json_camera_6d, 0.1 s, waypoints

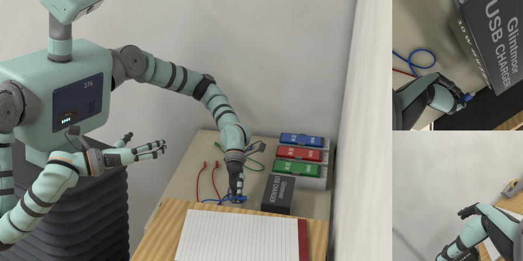R -119 22 1401, 59 -43 69, 81 22 -55, 81, tips 13 -10 103, 18 89 104, 3 90 105. L 121 186 1676, -1 46 -89, 9 -88 -46, 3, tips 12 -31 104, 17 -46 105, 4 -46 105. Base. Camera 955, 2 -90 -43
{"right": {"position": [-0.119, 0.022, 1.401], "rotation": [-0.086, -0.877, -0.473, 0.805, 0.218, -0.551], "gripper": 0.081, "thumb": [0.013, -0.010, 0.103], "index": [0.018, 0.089, 0.104], "middle": [0.003, 0.090, 0.105]}, "left": {"position": [0.121, 0.186, 1.676], "rotation": [0.996, 0.085, 0.031, 0.090, -0.882, -0.464], "gripper": 0.003, "thumb": [0.012, -0.031, 0.104], "index": [0.017, -0.046, 0.105], "middle": [0.004, -0.046, 0.105]}, "base": [0.000, 0.000, 0.000]}

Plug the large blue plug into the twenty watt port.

{"right": {"position": [-0.120, 0.022, 1.401], "rotation": [-0.088, -0.876, -0.473, 0.806, 0.217, -0.551], "gripper": 0.081, "thumb": [0.013, -0.010, 0.103], "index": [0.018, 0.089, 0.104], "middle": [0.003, 0.090, 0.105]}, "left": {"position": [0.135, 0.210, 1.670], "rotation": [0.997, 0.073, -0.006, 0.063, -0.898, -0.436], "gripper": 0.000, "thumb": [0.016, -0.055, 0.094], "index": [0.017, -0.030, 0.098], "middle": [0.004, -0.040, 0.102]}, "base": [0.000, 0.000, 0.000]}
